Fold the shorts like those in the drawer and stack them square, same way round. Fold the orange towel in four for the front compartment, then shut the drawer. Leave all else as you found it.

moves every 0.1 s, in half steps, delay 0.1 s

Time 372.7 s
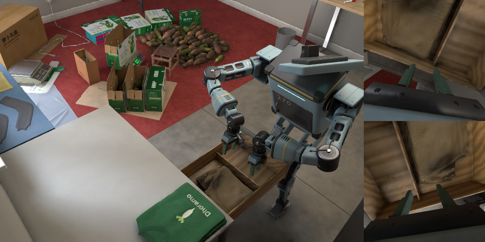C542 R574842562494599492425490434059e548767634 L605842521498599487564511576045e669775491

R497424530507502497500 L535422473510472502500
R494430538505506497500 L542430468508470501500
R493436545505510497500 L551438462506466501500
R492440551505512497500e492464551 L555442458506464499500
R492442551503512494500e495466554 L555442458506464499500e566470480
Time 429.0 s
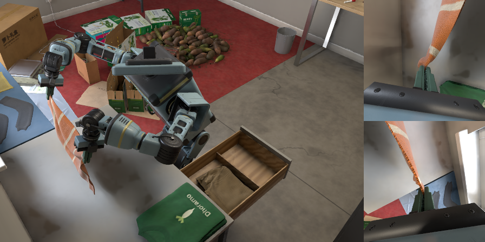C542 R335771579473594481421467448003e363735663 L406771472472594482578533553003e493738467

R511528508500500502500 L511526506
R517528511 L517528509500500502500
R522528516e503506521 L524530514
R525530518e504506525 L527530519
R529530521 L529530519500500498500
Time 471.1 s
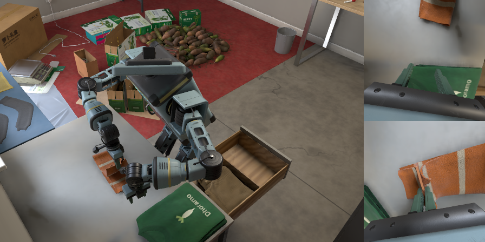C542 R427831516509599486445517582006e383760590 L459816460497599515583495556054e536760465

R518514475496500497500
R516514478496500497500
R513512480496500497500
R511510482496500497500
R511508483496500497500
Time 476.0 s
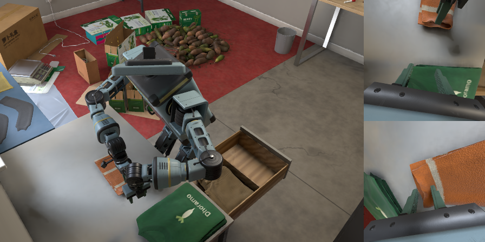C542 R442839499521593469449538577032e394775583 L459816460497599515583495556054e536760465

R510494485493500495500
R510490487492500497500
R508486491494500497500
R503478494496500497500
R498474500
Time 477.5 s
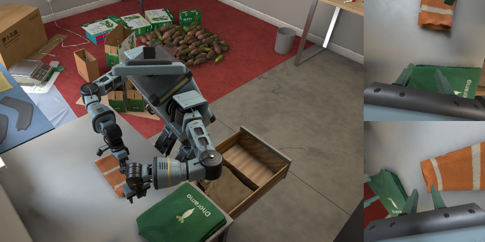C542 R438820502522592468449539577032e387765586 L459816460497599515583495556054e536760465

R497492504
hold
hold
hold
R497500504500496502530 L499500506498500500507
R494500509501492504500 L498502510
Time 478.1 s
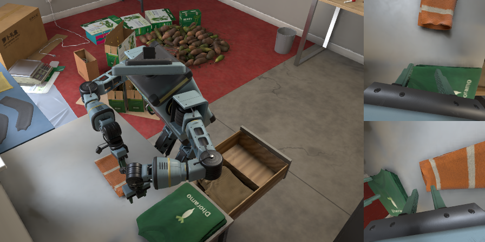C542 R438818503521593469449538577032e387764586 L459816460497599515583495556054e536760465

R492500513501490506500 L495502515498500502500
R491500517501486506500 L495502517498500502500
R491500519501484508500 L495502521496498501500
R489498520500482510500e491484509 L494504523
R486500524500480510500 L492504527496500499500
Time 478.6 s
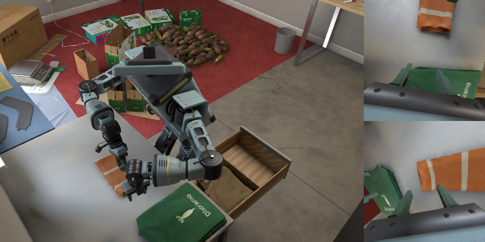C542 R436818506519594472439534571062e385763588 L458817464496599512583497556061e537760465

R485500528502478511500 L491506531494500499500
R483500532502476512500 L490506535494498501500
R482498534502472514500 L490506537494498501500
R480498535501470516500 L490506539494498501500
R480498537503468517500 L489506541494498501500e485492495
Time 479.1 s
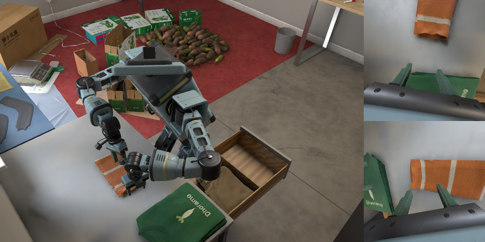C542 R431818514514596476421526556062e381760592 L456818473495600507582500557061e535760465

R480498539503468517500 L489506543494498501500
R480498539501468516500 L487506542494498501500
R480502537502468514500e485482518 L487506542494498501500
R482504536504470515500 L487506542494498501500
R484504534504470515500 L489508541493498503500
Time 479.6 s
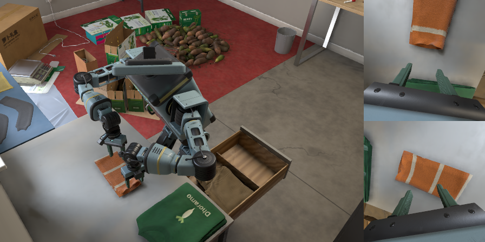C542 R426818524506598481405512530062e377755597 L452820484494600501581504559061e529759463

R487506532502470514500 L490510539493500503500
R487510528502470512500 L490512537496500501500
R490514527504470513500 L490512535496498501500e466494497
R492518525504470513500 L491514533495498503500
R494518523504472511500 L491516531495500503500
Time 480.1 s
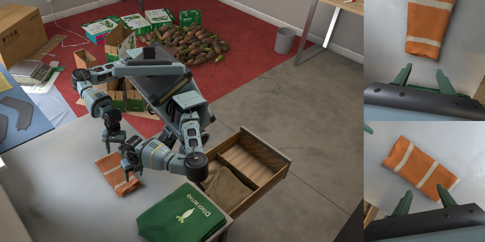C542 R423820533498599484400499503062e375753600 L449822495492600496580509559061e521759462

R497522522505472509500 L494518527498500502500
R497524520504472511500 L494518525497500504500
R497524518504472511500 L494520525497500504500
R499522518505472509500 L492520523497500504500
R499522518505474509500e505496495 L492520523497500504500
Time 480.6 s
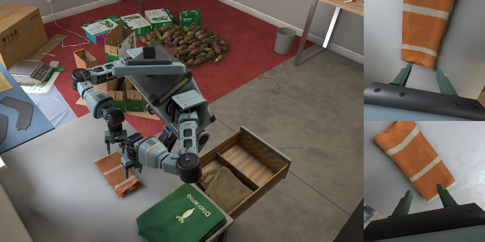C542 R421826538493599487404489476062e374754601 L447827502489599492580513559061e514760461

R497522516505476509500 L495518521497500504500
R498518514505478509500 L495516519497500504500
R500518514503480507500 L495516517
R498516514503480507500 L495514515498500502500
R498514512503482505500 L496512514
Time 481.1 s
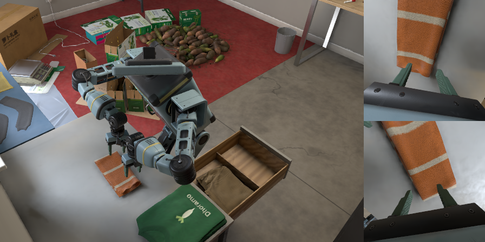C542 R421831543488599488412484455062e375754600 L446832508487599490579517559061e508763461

R498512510503486505500 L498510512500500502500
R501510508501488504500 L496510510500500502500
R501508506501490504500 L497508508500500502500
R499506504502492502500 L497506506
R498504502
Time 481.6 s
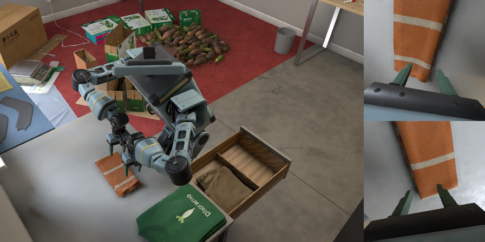C542 R421834545485598489420481443062e375754600 L445835511485598489579519558061e504765462

L500502502
hold
hold
R500504500 L500504500
R500510500 L500508500
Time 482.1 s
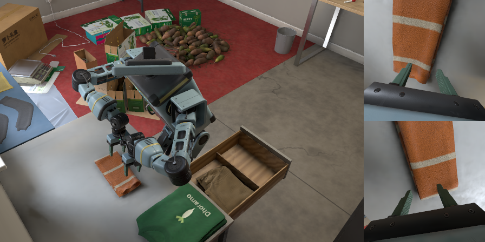C542 R421835545485598489421481442062e375755600 L445835511485598489579519558061e503766462

R500516500 L500514500
R500520500 L500520500
R500522500 L500524500
R500524498 L500524500e494504501
R500526500 L500524500e496506501
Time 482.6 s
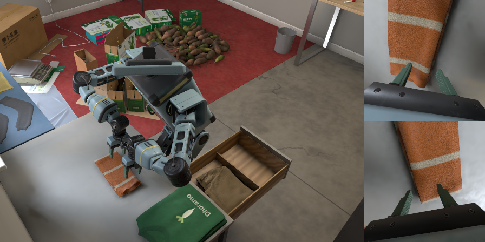C542 R421840545485598489421481442062e375757599 L445840512485598489579519558061e503768462

R500526500 L500524498e498510502
R500524498 L502524500
R500522500 L500520500
R500516500 L500516500
R500512500 L500512500
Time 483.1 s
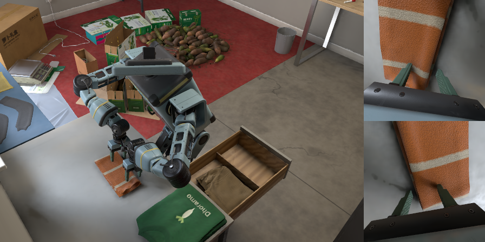C542 R421846545485598489421481442062e375762598 L445846511485598489579519558061e502770462

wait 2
L500502500
hold
R500502500500500500497 L500502500500500500497
R498502500500500502500 L498502498500500502500
R498502500500500502497 L498502498498500502497
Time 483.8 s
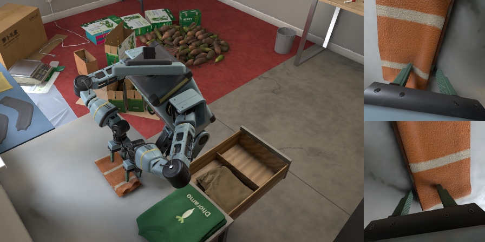C542 R421847545485598488421481442059e375763598 L445847511484598489579519558059e502771462

R496502497498500502500 L496500497498500502500
R494502497497500504497 L494500497497500504497
R493502495497500506500e505492495 L493502495497500506500
R493502495497500504497 L495502495497500504497
R493504495497500504500 L495500495498500502500
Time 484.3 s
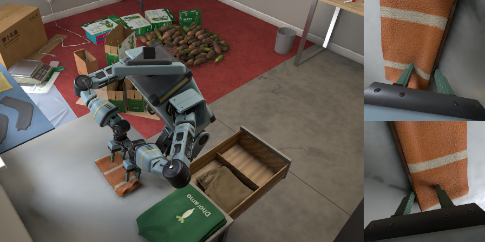C542 R420847545482597486422477442053e376762598 L444847511481597487578523558053e502771462

R494504497498500502497 L494502497498500502497
hold
R496504497500500502497 L498502500500500500497
hold
R498502500500500500497
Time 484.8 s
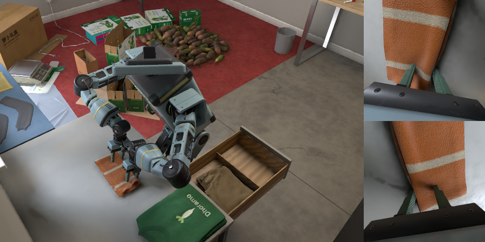C542 R419847544480597485422475443045e376761597 L443847510480597485578525557044e502772463

hold
hold
hold
R498502500500500502497 L498500498500500502497
R496502497499500504508 L496500497499500504508
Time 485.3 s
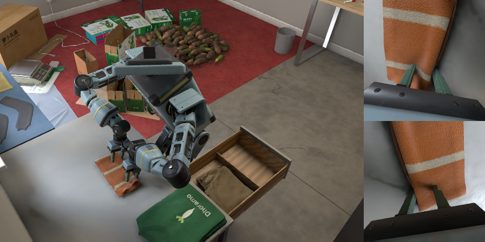C542 R419847544480597485422475443039e376761597 L443847510480597485578525557044e502772463

R496502497497500504497 L496500497497500504500
R494502497495500503500 L494502497495500503497
R492502497495500505500 L493502495495500505500
R491502494497500506508 L495500495497500506500
R491502494497500506500 L497500495497500506497
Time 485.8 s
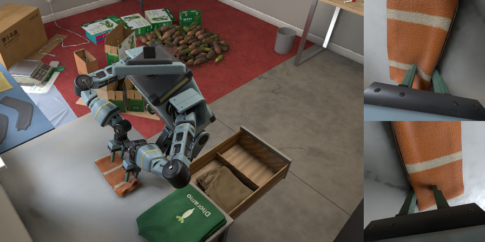C542 R419847544477596482423471443040e377761597 L442847509476595482577530556039e502772463

R491502494497500506500 L496502497
R494504497497500504497 L496502497498500502497
L498500500500500500500
R498504500500500500497 L500502500500500500497
hold
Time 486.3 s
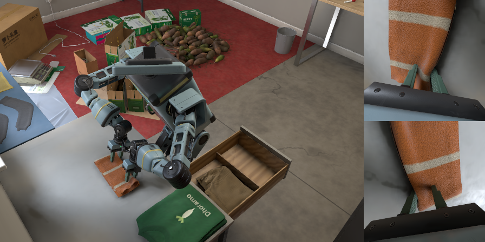C542 R417847543474595481424467444033e377761596 L441847509473594481576533556031e502773463

R500502500500500500497 L500502498500500500497
hold
R500502500500500500497 L498502500500500500497
hold
R500502500500500500497 L500502498
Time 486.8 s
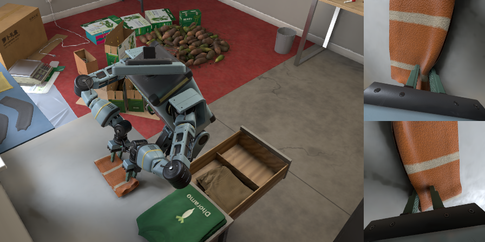C542 R417847543474594480424467444028e377761596 L441847509473594481576533556026e502773463

hold
hold
R500502500502500498497 L500502500500500498497
L498502498500500498496
R498504500500500500497
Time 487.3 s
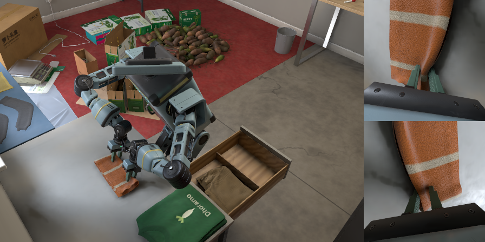C542 R417847543474595481424468444023e377761596 L441847509474595481576533556022e502773463

L498504498500500500497
R498502500500500500497
L500504498500500500497
hold
R500504502502500500497 L500502498500498500497
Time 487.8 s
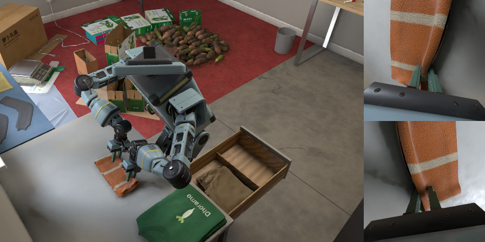C542 R417846542474594480424467444020e377761597 L441847509473594481576533556018e502773463

hold
L500504498500500498500
hold
R500504500 L498504498
R498506500500500498500
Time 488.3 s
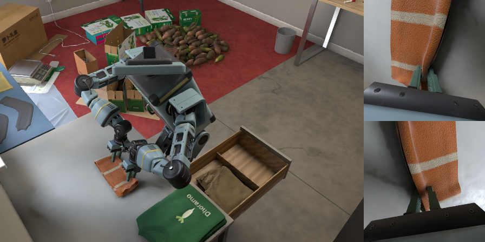C542 R417846543473594481424467444018e377761596 L441846509474595481576533556016e502773463

R496506499 L496506497
hold
R496506499502500500497 L497506495
R496506499502500500496
R496506499500500500508
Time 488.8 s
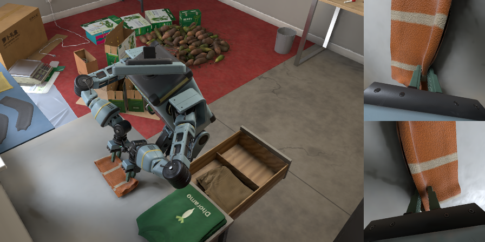C542 R417846542474594480424467444016e377761597 L441847509474595481576533556016e502773463

R498506500500500498497 L498506498
hold
hold
R500508502502500500500
hold
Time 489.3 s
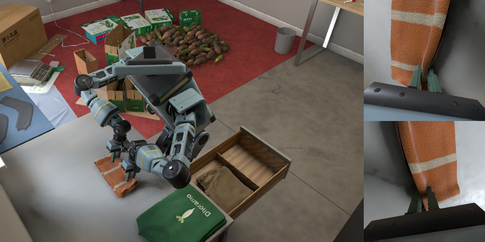C542 R416846542474594480424467444014e377761597 L440847509474594481576533556016e502773463

hold
R500508502502500498495 L498506498500500500495
hold
R500508502502500498504 L500506498500500500495
R500508502502500498504
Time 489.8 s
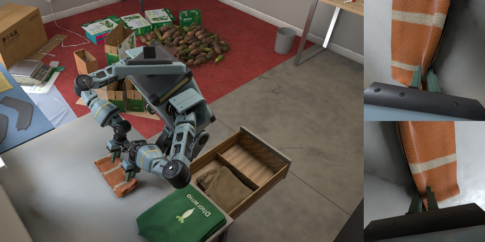C542 R416846542474594480424467444012e377761597 L440847508473594481576533556013e502773463

L500506498500500498496
R500508502502500498504 L500506498500500498504
hold
L500506498500500500504
hold
hold
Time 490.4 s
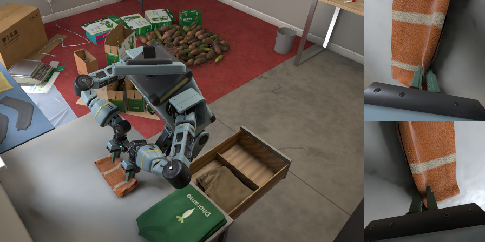C542 R416846542474594480424467444011e377761597 L440846508473594480576533556012e502773463

R500502502 L498502498
R498496502 L498494498
R496486499 L498486498500500498504
R496476499500500500504 L498478498
R496470499 L497472495500500500504
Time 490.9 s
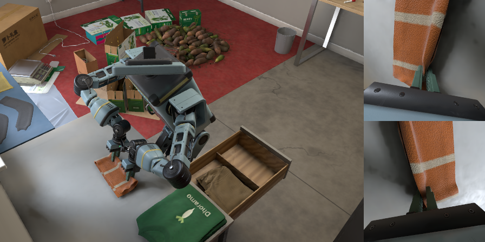C542 R416845542474595481424468444010e376760597 L440845508473594481576533556010e502772462

R496468497e500474502 L497468495
R496468497 L496468497e500480498
R498468498 L496468497e498474498
R496468497 L496468497e500478500
R496472497 L498472498
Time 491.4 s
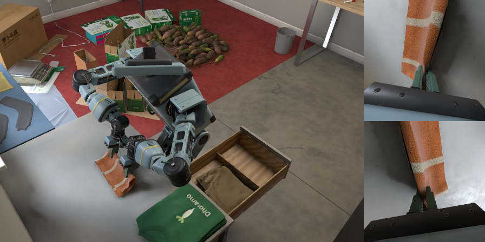C542 R415836541474595481424468444010e376754599 L439836507473594481576533556009e503767462

R498476498 L498478498
R498484500 L498486498
L498492498
hold
R500500500
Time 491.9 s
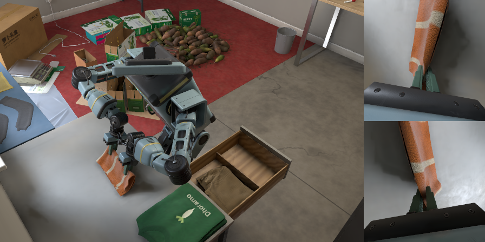C542 R414831541474595481424468444010e375750600 L438831507473594481576533556009e503764462

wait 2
R498494500 L498494500
R496488501 L496488501
R494482501 L494482501500500498500
R494476501 L494478501
R491472503502502498500 L492472501
